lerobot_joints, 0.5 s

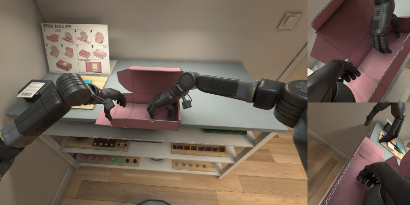R joints 86 26 -102 80 116 -48 -46, 486 -14 894, -4 0 -100, 3 100 -1, 57, tips 14 11 124, 21 83 125, 4 83 125, -13 84 122, -27 86 109. L joints 45 46 -40 120 51 -81 26, 454 173 963, 1 0 -100, -90 45 -1, 68, tips 15 -5 124, 21 -88 125, 4 -88 125, -13 -89 121, -27 -91 109. Torso joints 317. Base. Head 2 45. Camera 86 4 1409, 69 3 -73, 4 -100 0
{"right_j1.pos": 86.5, "right_j2.pos": 25.6, "right_j3.pos": -101.9, "right_j4.pos": 80.0, "right_j5.pos": 116.1, "right_j6.pos": -47.8, "right_j7.pos": -46.3, "right_grip.pos": 60, "right_thumb_x.pos": 14.4, "right_thumb_y.pos": 10.9, "right_thumb_z.pos": 124.1, "right_index_x.pos": 21.1, "right_index_y.pos": 83.1, "right_index_z.pos": 125.2, "right_middle_x.pos": 3.6, "right_middle_y.pos": 83.2, "right_middle_z.pos": 125.2, "right_ring_x.pos": -13.0, "right_ring_y.pos": 83.6, "right_ring_z.pos": 121.5, "right_little_x.pos": -27.4, "right_little_y.pos": 86.1, "right_little_z.pos": 109.4, "left_j1.pos": 45.2, "left_j2.pos": 46.4, "left_j3.pos": -40.0, "left_j4.pos": 120.3, "left_j5.pos": 51.1, "left_j6.pos": -81.2, "left_j7.pos": 26.5, "left_grip.pos": 71, "left_thumb_x.pos": 14.8, "left_thumb_y.pos": -5.3, "left_thumb_z.pos": 124.4, "left_index_x.pos": 20.9, "left_index_y.pos": -88.2, "left_index_z.pos": 125.1, "left_middle_x.pos": 4.2, "left_middle_y.pos": -88.5, "left_middle_z.pos": 125.3, "left_ring_x.pos": -12.5, "left_ring_y.pos": -89.1, "left_ring_z.pos": 121.4, "left_little_x.pos": -27.1, "left_little_y.pos": -90.5, "left_little_z.pos": 108.7, "t1.pos": 316.7, "forward.pos": 0.0, "left.pos": 0.0, "turn_left.pos": 0.0, "pan.pos": 2.1, "tilt.pos": 45.0}

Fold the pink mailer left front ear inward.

{"right_j1.pos": 82.7, "right_j2.pos": 23.7, "right_j3.pos": -102.0, "right_j4.pos": 75.2, "right_j5.pos": 116.3, "right_j6.pos": -46.7, "right_j7.pos": -50.5, "right_grip.pos": 69, "right_thumb_x.pos": 15.5, "right_thumb_y.pos": 5.8, "right_thumb_z.pos": 124.1, "right_index_x.pos": 21.1, "right_index_y.pos": 87.2, "right_index_z.pos": 125.1, "right_middle_x.pos": 4.3, "right_middle_y.pos": 88.3, "right_middle_z.pos": 125.1, "right_ring_x.pos": -12.0, "right_ring_y.pos": 87.7, "right_ring_z.pos": 121.5, "right_little_x.pos": -27.4, "right_little_y.pos": 89.2, "right_little_z.pos": 109.4, "left_j1.pos": 45.5, "left_j2.pos": 46.4, "left_j3.pos": -39.9, "left_j4.pos": 119.7, "left_j5.pos": 51.8, "left_j6.pos": -81.1, "left_j7.pos": 25.6, "left_grip.pos": 71, "left_thumb_x.pos": 14.9, "left_thumb_y.pos": -5.1, "left_thumb_z.pos": 124.4, "left_index_x.pos": 20.8, "left_index_y.pos": -88.3, "left_index_z.pos": 124.9, "left_middle_x.pos": 4.2, "left_middle_y.pos": -88.7, "left_middle_z.pos": 125.3, "left_ring_x.pos": -12.6, "left_ring_y.pos": -88.9, "left_ring_z.pos": 121.4, "left_little_x.pos": -27.1, "left_little_y.pos": -90.7, "left_little_z.pos": 108.9, "t1.pos": 315.0, "forward.pos": 0.2, "left.pos": 0.0, "turn_left.pos": 0.0, "pan.pos": 1.9, "tilt.pos": 44.9}
